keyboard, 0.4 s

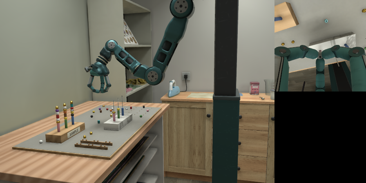R -195 220 1346, -1 100 0, 90 1 43, 9, tips 0 -14 136, 11 6 136, -10 6 136. Base. Camera 405, 0 16 99, 100 3 0

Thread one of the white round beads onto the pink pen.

> d59 f7 s40 q8 x9
